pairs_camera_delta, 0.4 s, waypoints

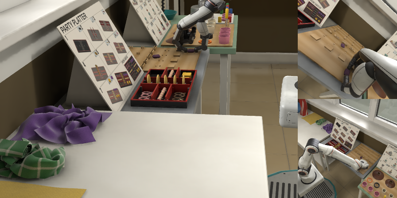R 172 -190 1981, 3 94 35, -99 -1 12, 12, tips 25 43 154, 25 90 156, 9 62 99, -14 58 88, -30 57 80. Base. Camera 1266, -4 -93 -35

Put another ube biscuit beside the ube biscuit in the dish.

position x=+0 y=-2 z=-1 rotation rx=+0.2 ry=+0.2 rz=-0.1 grip=-2 thumb thumb_x=+0 thumb_y=+1 thumb_z=+0 index index_x=+0 index_y=-1 index_z=-1 middle middle_x=+0 middle_y=+0 middle_z=+0 ring ring_x=+0 ring_y=+0 ring_z=+0 little little_x=+1 little_y=+0 little_z=+0 | base forward=+0 left=-1 turn_left=+0.0
